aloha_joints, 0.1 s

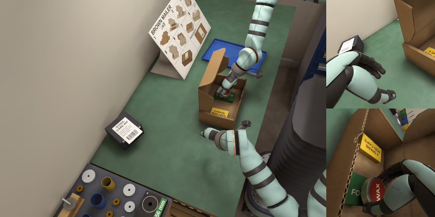R joints 92 38 -121 105 23 -33 86, 445 -55 43, 21 -12 -97, 47 88 0, 48, tips 13 7 104, 18 67 105, 3 67 105. L joints 6 42 -8 126 71 -87 60, 403 228 122, -4 -35 -94, -100 10 0, 36, tips 12 -15 105, 18 -63 105, 3 -63 105. Torso joints 337. Base. Camera 273 698 996, 34 -49 -81, -90 -41 -13
[0.113, 0.735, -0.132, 2.195, 1.239, -1.515, 1.038, 0.44, 0.012, -0.015, 0.105, 0.018, -0.063, 0.105, 0.003, -0.063, 0.105, 1.602, 0.658, -2.120, 1.836, 0.401, -0.572, 1.499, 0.59, 0.013, 0.007, 0.104, 0.018, 0.067, 0.105, 0.003, 0.067, 0.105, 0.337, 0.000, 0.000, 0.000]

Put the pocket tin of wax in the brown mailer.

[0.115, 0.737, -0.131, 2.198, 1.243, -1.518, 1.042, 0.44, 0.012, -0.015, 0.105, 0.018, -0.064, 0.105, 0.003, -0.063, 0.105, 1.589, 0.650, -2.121, 1.826, 0.384, -0.576, 1.511, 0.41, 0.013, 0.018, 0.104, 0.018, 0.060, 0.105, 0.003, 0.063, 0.105, 0.336, 0.000, 0.000, 0.000]
